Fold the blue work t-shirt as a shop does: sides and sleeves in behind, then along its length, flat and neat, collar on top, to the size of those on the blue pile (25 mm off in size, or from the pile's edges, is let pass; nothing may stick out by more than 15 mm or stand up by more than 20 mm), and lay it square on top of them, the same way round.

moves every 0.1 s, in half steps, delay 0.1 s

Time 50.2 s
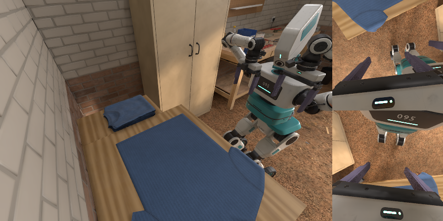C540 R618629454500600500529500404128e610574528 L641614392500600500470500596128e704572359

hold
B503500501
B511500505
B523500511
B534501516
B544501520
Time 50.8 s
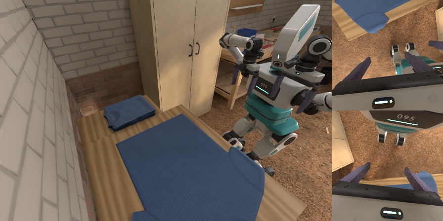C540 R610629449500600500532500405128e599574523 L635614388500600500468500595128e699572356

B552501523
B558501526
B562501528
B564502530
B565502530
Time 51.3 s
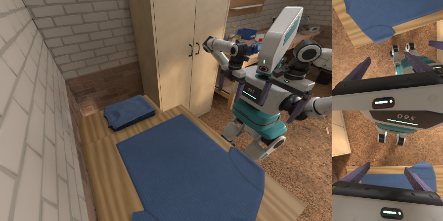C540 R582629430500600500542500409128e564574502 L613614372500600500458500591128e680572346

R501500498 B563502529
B559502527
B553501525
B546501521
B537501517
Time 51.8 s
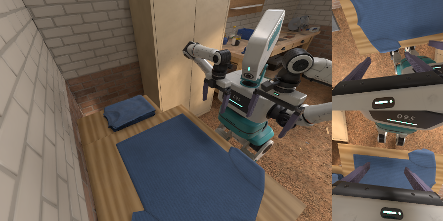C540 R557629408500600500551500414128e532574478 L594614353500600500449500586128e663572335

B526500512
B515500507
hold
hold
hold
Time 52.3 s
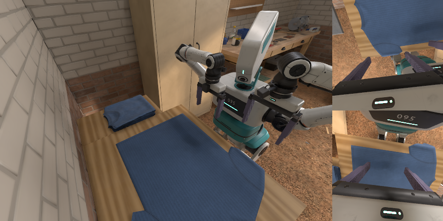C540 R552629402500600500553500415128e525574471 L590614349500600500447500585128e659572332

R499500502
hold
hold
hold
B494500500
B482500500
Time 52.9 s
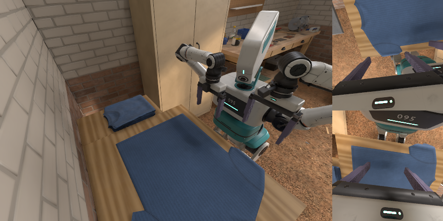C540 R552629403500600500553500415128e526574472 L590614349500600500447500585128e660572333

B467500500
B455500501
B447500501
B445500501
B447500500
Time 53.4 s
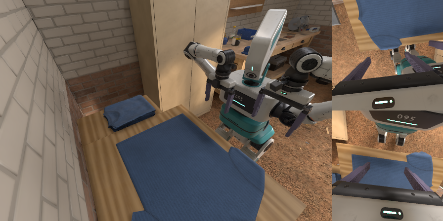C540 R571629414500600500553500415128e546574485 L609614360500600500447500585128e681572345

B455500500
B466500501
B481500501
hold
hold
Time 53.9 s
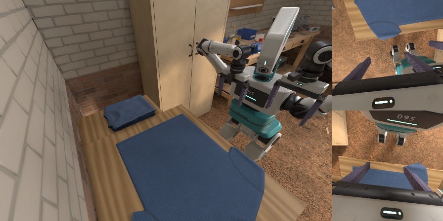C540 R588629424500600500553500415128e560574493 L626614371499600500447500585128e694572354

hold
hold
hold
hold
R478502507500510500496 L496508495500492500496
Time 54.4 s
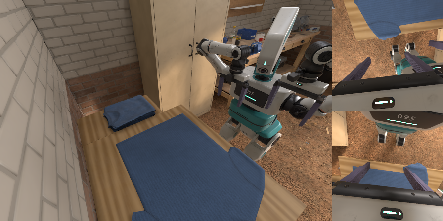C540 R586629424500600500553500415128e559574493 L625614370500600500447500585128e694572354

R459502515500520500490 L494516490500484500492
R447504520500526500500 L492520489500478500500
R443506520500528500484 L491520487500476500495
R440506521500530500500 L491520487500476500500
R437508522500530500494e492508534 L489524486500474500494
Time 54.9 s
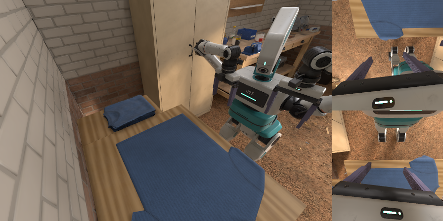C540 R574630428500600500534500406112e555578501 L623619367500600500433500574115e694572353

R436508524500532500500 L488526483498472499500
R436508524499534502493 L488526483498470499494
R435512525501536503500 L488528483500468500500
R437514526502536501493 L487530482499468502493
R439514527500536500500 L488530480499466502500
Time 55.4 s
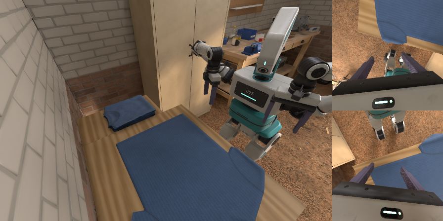C540 R557633435500600500502500400091e553581509 L620626363500600500415500552096e693572353

R441514528500536500493e497508528 L487530482500466500493e494506490
R443516527502536501500 L487530482500466500500e490514479
R449516526501536503494 L488532480499464502493e491516478
R452518527499534502500 L488532480499464502500e492510485
R457518527500534500493 L487532482500466500494e490504493
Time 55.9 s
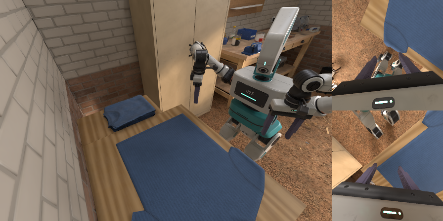C540 R542637442500600500471500404079e552583515 L617634358500600500403500524082e691574350

R460520527500534500500 L486532479500466500500e489508490
R460522525500532500495 L486530479500466500493e488514483
R463524524500530500500 L488530480500466500500e489510486
R464526522502530501494 L487528482499466502495e492504494
R467524521501528503500 L488528483499468502500e491508491
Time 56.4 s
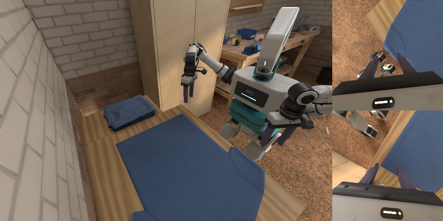C540 R531643449501600500443500418067e550587521 L613643353501600500400501491069e688576347

R473524518499526502496 L488528483500470500494e490516484
R478524518500526500500 L490526484500472500500e488512487
R478524518500524500496 L489524486500474500496e491504495
R481522515500522500500 L489522486499476502500
R486524515500520500497 L491520487499476502496
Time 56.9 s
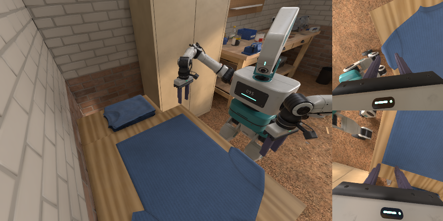C540 R523650454500600500423500437053e549590525 L610651348500600500408500461054e684579344

R488522514500516500500 L492520489500478500500
R492518512500514500500 L494518490500482500500e491508491
R495510506 L494510495500490500500e496510491
L499502497500496500500e497504496
hold
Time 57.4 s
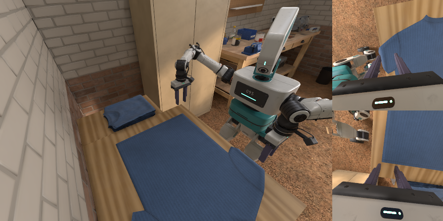C540 R521655457500600500415500447050e549592527 L608655345500600500415500447050e682580343

hold
R500506500 L500506500
R500514500 L500514500
R500528500 L500528500
R500538500 L500538500
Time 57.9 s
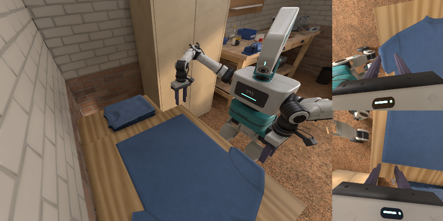C540 R521657457500600500416500446050e548593527 L608657345500600500415500447050e682580342

R500548500500502500500 L499548502
R500556500 L500556500
R498562499 L500562500
R498564499e487530504 L500564500
R500564500e487532504 L500562500
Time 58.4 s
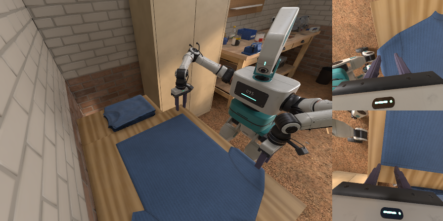C540 R520670457500600500415500447050e546598527 L608670345500600500415500447050e680583340

R500560500e489528503 L500560500
R500550500 L500552500
R500542500 L500542500
R500530500 L500528500
R499518502 L500518500
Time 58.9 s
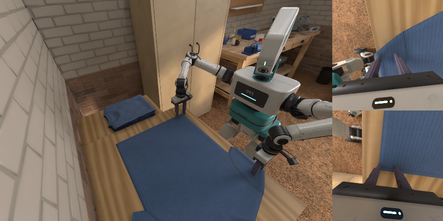C540 R520686457501600500415501447050e543605527 L608686345501600500415501447050e675587337

R500508500
hold
hold
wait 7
R499506502500500500495 L500506500500500500495
R499504502500500500490 L500504500500500500490
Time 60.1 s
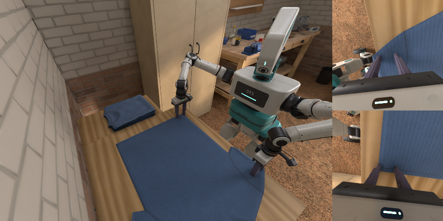C540 R520687457500600500415500447049e543605528 L608687345500600500415500447050e675587337

hold
hold
hold
R500504500501500498495 L500504500500500500495
hold
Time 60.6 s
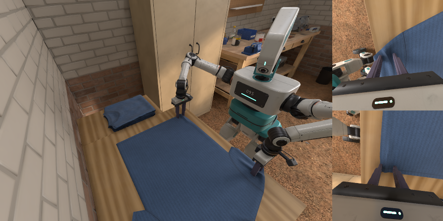C540 R520687457499600499415499447040e543605528 L608687345500600500415500447040e675587337

hold
R502504501500500500495 L501504498501500498495
hold
R502504501501500498500 L502504501500500500500
hold
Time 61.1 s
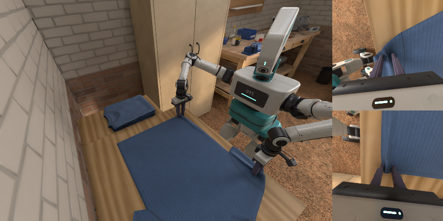C540 R520687457499600499415499447030e543605528 L608687345500600500415500447030e675587337

R502504501501500498495 L501504498500500500495
hold
hold
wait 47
R502504501501500498495 L501504498501500498494
hold
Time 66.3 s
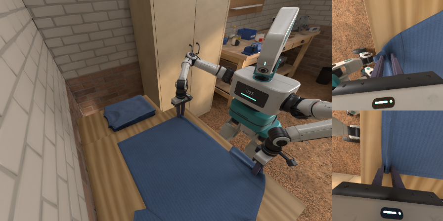C540 R520687457500600499415499447025e543605528 L608687345500600500415500447026e675587337

hold
hold
hold
L502504501
R502504501500500500495 L502504501498500499495
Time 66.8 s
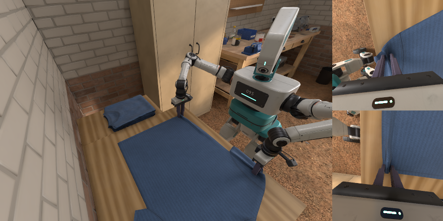C540 R520687457500600500415500447020e543605528 L608687345500600500415500447020e675587337

hold
R502504501501500498497
hold
R500506500501500498496 L503504499500500500494
hold
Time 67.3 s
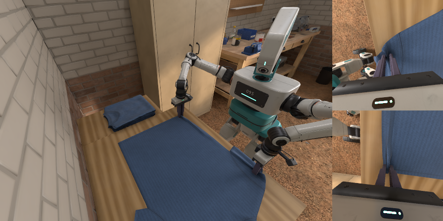C540 R520687457500600500415500447009e543605527 L608687345500600500415500447008e675587337

hold
hold
R501504503500500500495 L503504499501500498495
R501504503500500500495
hold
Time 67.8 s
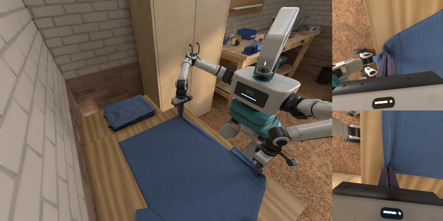C540 R520687457500600499415499447004e543605528 L608687345499600500415499447004e675587337

hold
hold
R500504500501500498490
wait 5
R502500501 L502500501
R503496504 L504494502
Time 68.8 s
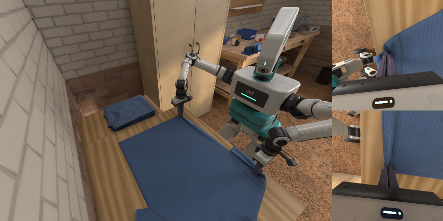C540 R520687457500600500415500447003e543605528 L608687345499600500415499447004e676587337

R506488505 L507488504
R511480505 L509482505
R512478506 L512478506
R513478509 L515478510
R517482511 L519482512
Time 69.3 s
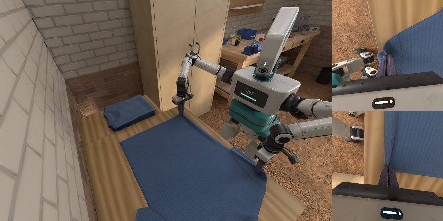C540 R523682459500600500415500447003e545604531 L610682347500600500415500447004e680586338

R522484514 L522486514
R526486515 L526488515
R528486519e513494522 L531488518501500498500
R534488522 L533488519
R536490523 L536488523
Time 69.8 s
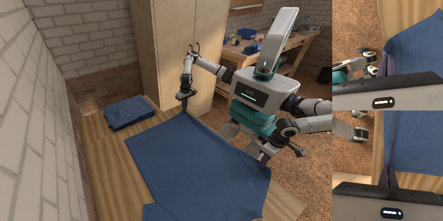C540 R529678463500600499415499447003e548603537 L617678351500600500415500447004e688586339

R537492524 L537492524
R537494524 L537494524
R537496524 L538496522
R536496523 L537496521
R532498521 L533496519
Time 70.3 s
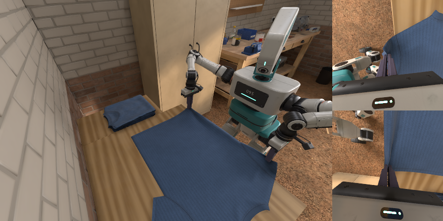C540 R539676469500600499415500447003e551605543 L626676357500600500415500447004e696587340

R529498517 L528498519
R522500514e510498512 L521500515
R515500510e507496508 L518500509e515514497
R509500505 L509500505
hold
